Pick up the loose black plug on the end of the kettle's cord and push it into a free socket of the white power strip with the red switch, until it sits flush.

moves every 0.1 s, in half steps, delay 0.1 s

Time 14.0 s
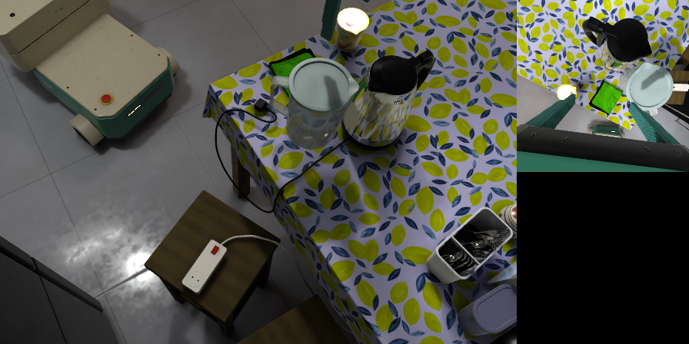C565 R554685429500600500436500423128e458610422

hold
R494498503
R485498508
R466496513
R442494517498502498500
R419494511493506497500e422500453
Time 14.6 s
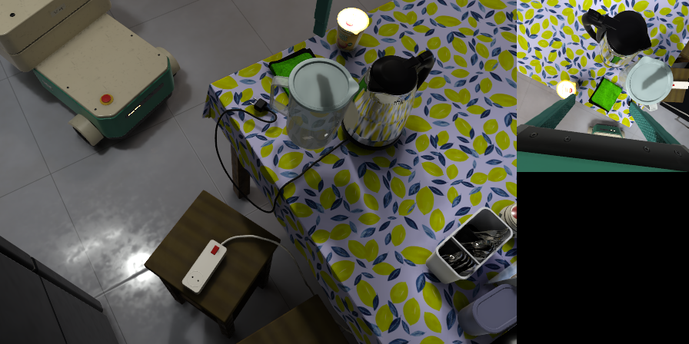C565 R547684432501600499436500423128e451610417

R397496500489512494500e401498448
R388502481485514492500e387500449
R385512461484516490500e382506455
R391520446484516490500e381508466
R397528435482516491500e385512473
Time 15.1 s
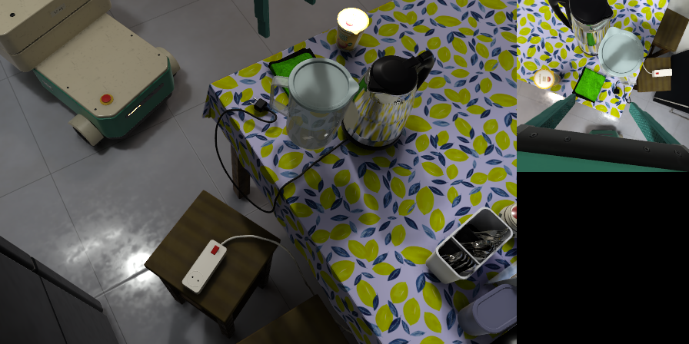C565 R518686425509598484426496433128e420611405

R406534426483516493500e392516482
R413540418483518493500e397518490
R422546413482518491500e402522497
R429550410482516491500e409526502
R435556407482516491500e418530509
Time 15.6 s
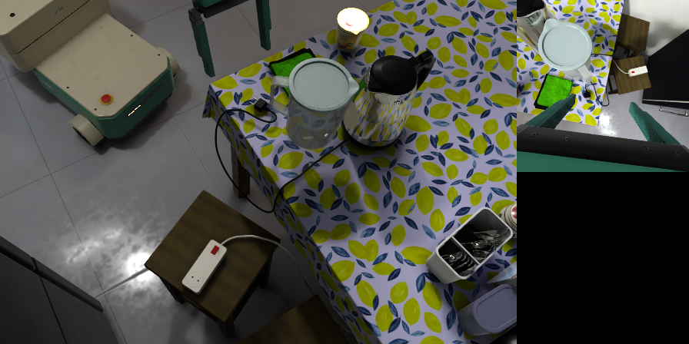C565 R495697403513593467416493446128e392617403

R441560406482516491500e429534513
R447564405482516491500e440538515
R455568404482516489500e450544518
R461572405480516489500e463550520
R465576406480516489500e475554522
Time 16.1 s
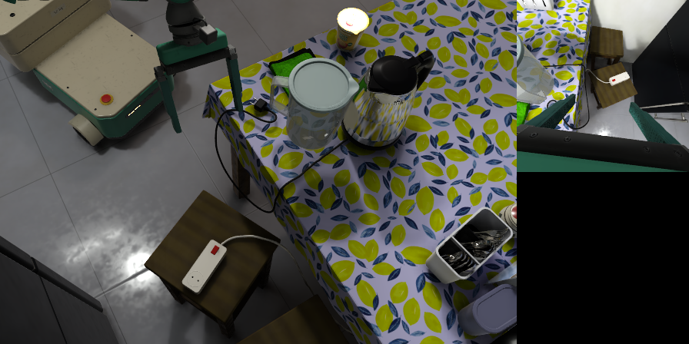C565 R481715377516585450408493461128e377628407

R472578409482516491500e488560524
R476582411482516491500e498564527
R482586412480518489500e510568529
R487588413480516489500e523570531
R493590416482514489500e535570531
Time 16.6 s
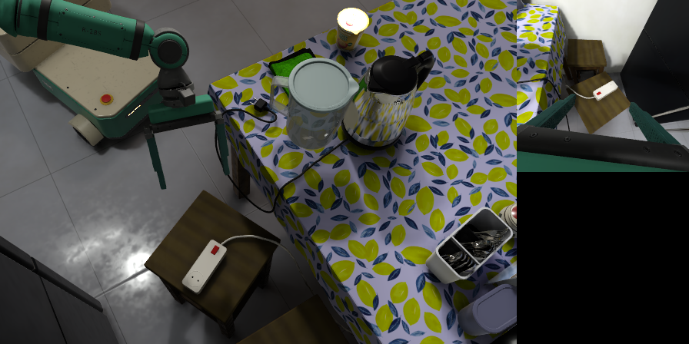C565 R474738353514574434403497476128e377645414

R496594420484514490500e550568533
R501598427489510494500e565560530
R504600433493504497500e577548527
R505590443e581538524
R507578454e581532524
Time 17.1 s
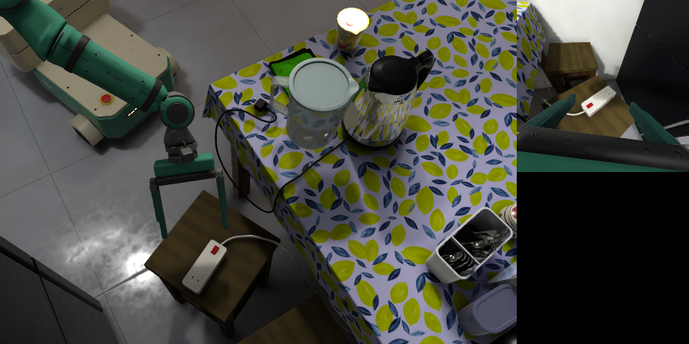C565 R474764333512568427401500483128e395659422

R508558470
R505536483
R505518491
R503506495
hold
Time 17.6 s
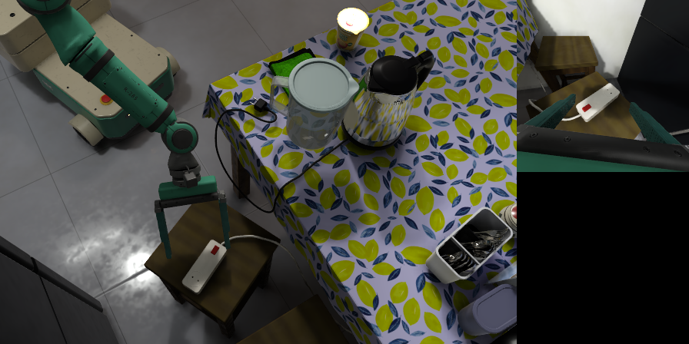C565 R474773329512567427401500483128e406663426

hold
R502500500
R508506499
R512514496
R514524496
R509530493
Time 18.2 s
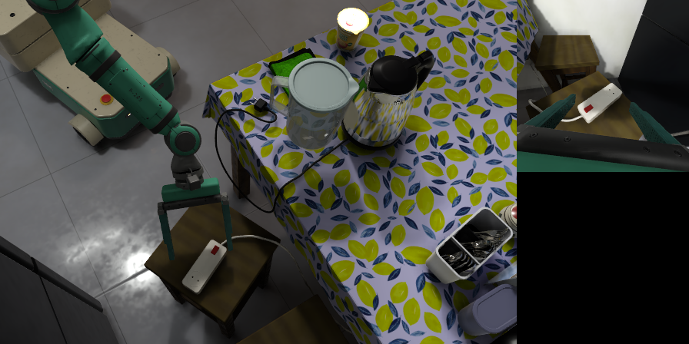C565 R476776328512568427401500483128e412665428

R505530495
R499524496
R498518500
R496510501
R490504502
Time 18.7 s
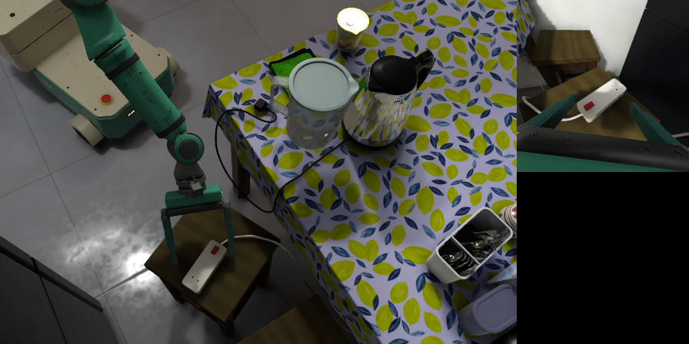C565 R477782327512568427401500483128e423668434

R484500504
R477498508
R471500509
R465500511e443498485
R464500516
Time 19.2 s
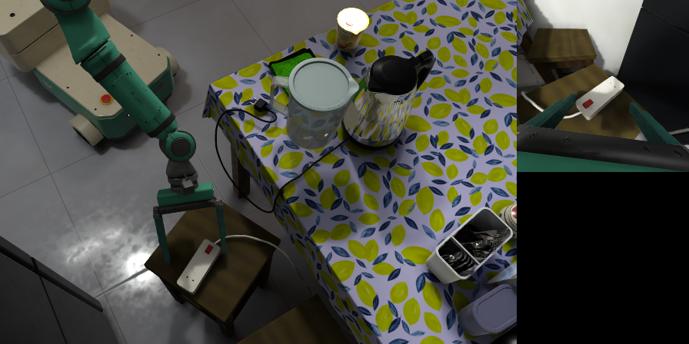C565 R470782329512567427401500483128e410668430

R464500514
R468500513
R475500510
R483500507
hold
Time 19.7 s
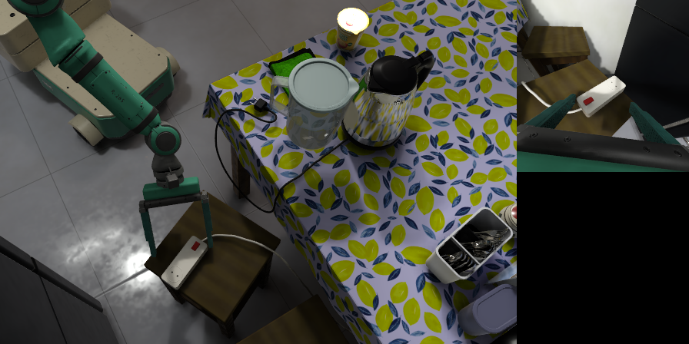C565 R463782332513567427401500483128e399668429

hold
hold
hold
R502500500502504500500
R506500501502510500500
R516500500504518501500
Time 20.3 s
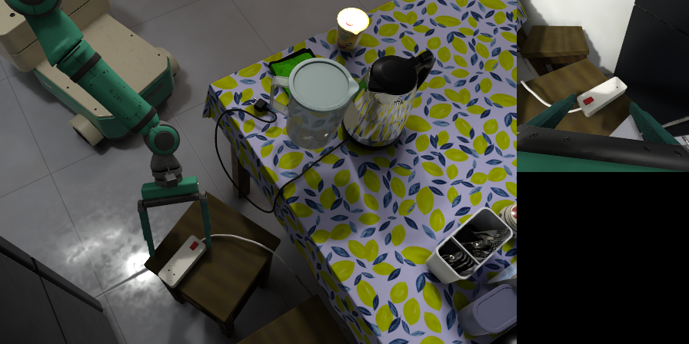C565 R463782332511568428401500485128e400669430

R522500501508526501500
R525500502510528500500
R523502503508528501500
R518502501506522501500
R512502500504514501500
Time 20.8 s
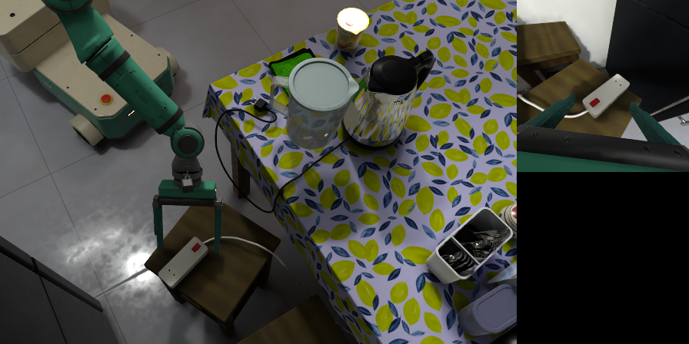C565 R469783333494573432400500509128e421667433

hold
hold
hold
hold
R500500500500500500497
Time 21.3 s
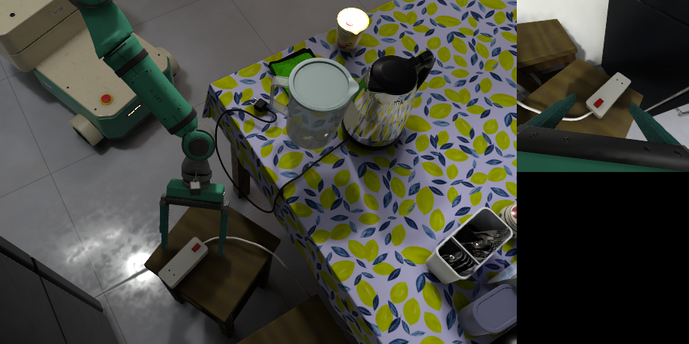C565 R469783333491574433401500513128e425667434

hold
R500500502500500500497
hold
R500500500500500500497
hold
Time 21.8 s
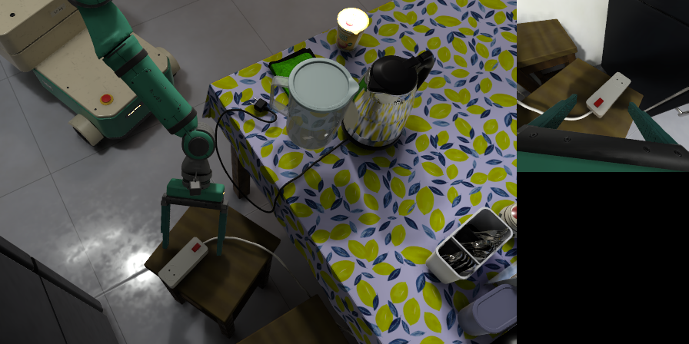C565 R469783333491574433401500513119e425667434

R500500500500500500497
hold
R500500500500500500497
hold
R500500500500500500497
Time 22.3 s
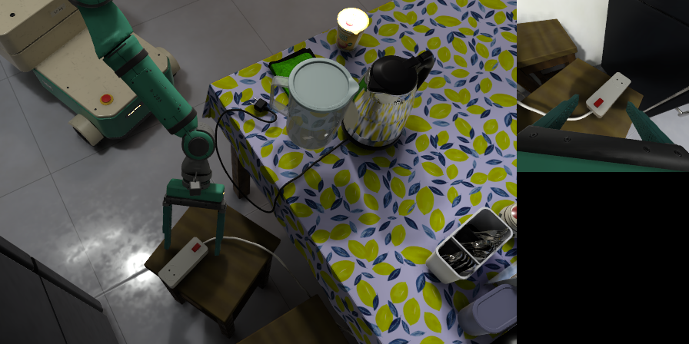C565 R469783333491574433401500513113e425667434

hold
R500500500500500500497
hold
R500500500500500500497
hold
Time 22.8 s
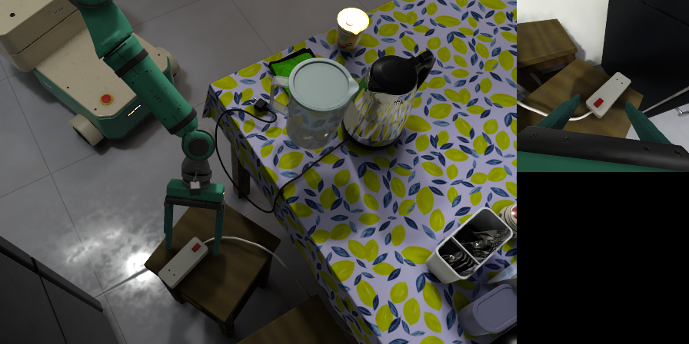C565 R469783333491574433401500513104e425667434

R500498500500500500497
hold
R500500500500500500497
hold
R500500500500500500497
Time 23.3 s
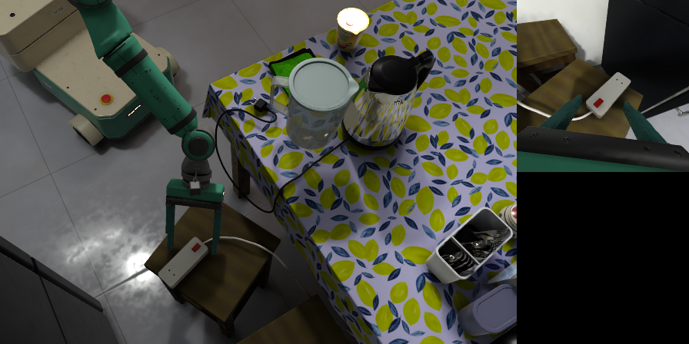C565 R469783333491574433401500513098e425667434

hold
R500500500500500500497
hold
R502500500500500500497
hold
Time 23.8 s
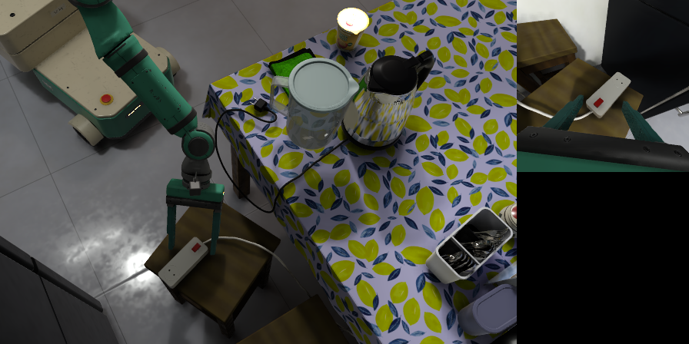C565 R469783333491574433401500513089e426667434

R500500500500500500497
hold
R500500500500500500497
hold
R500498500500500500497
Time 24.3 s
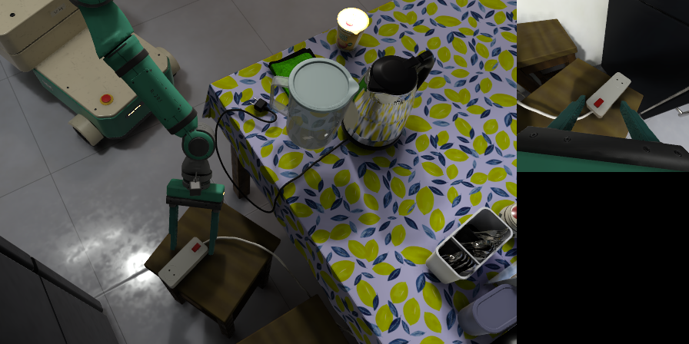C565 R469783333491574433401500513083e426667434

hold
R500500500500500500497
hold
R500500500500500500497
hold
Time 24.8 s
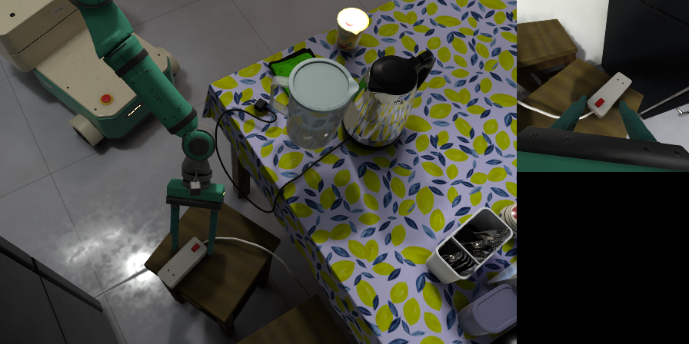C565 R470783333491574433401500513074e425667434

R498500500500500500497
hold
R500500500500500500497
hold
R500500500500500500497
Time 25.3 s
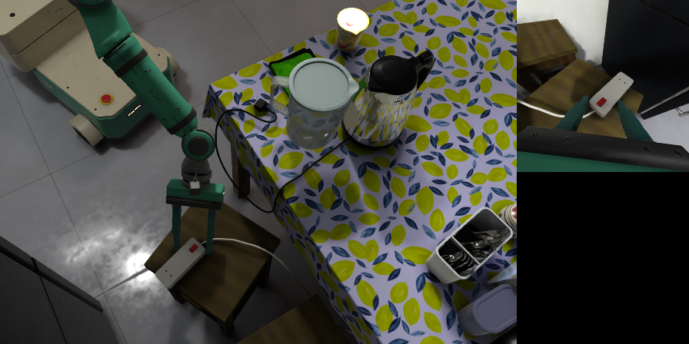C565 R469783333491574433401500513068e425667434

hold
R500500500500500500497
hold
R500500500500500500497
hold
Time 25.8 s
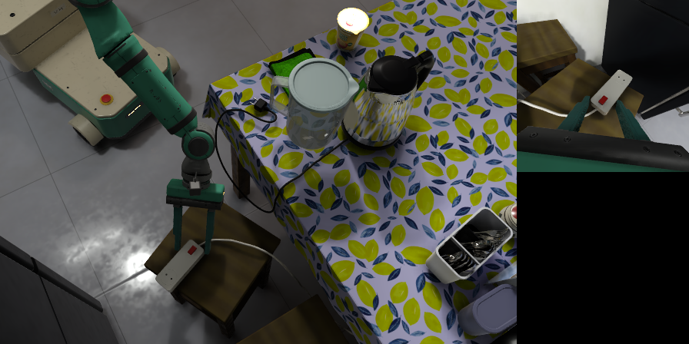C565 R469783333491574433401500513060e425667434

R500500500500500500497
hold
R500500500500500500497
hold
R498500500500500500497
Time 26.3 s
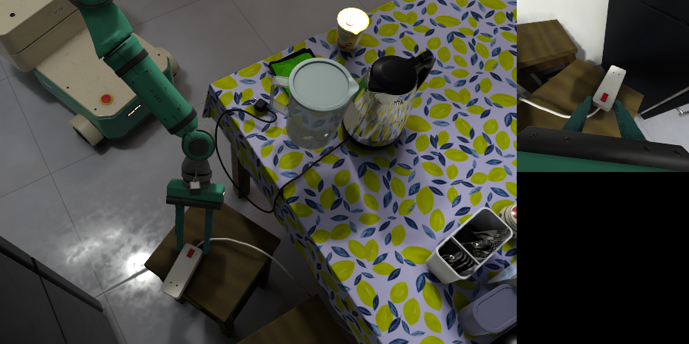C565 R470783333491574433401500513054e425667434

hold
R500500500500500500497
hold
R500500500500500502497
hold
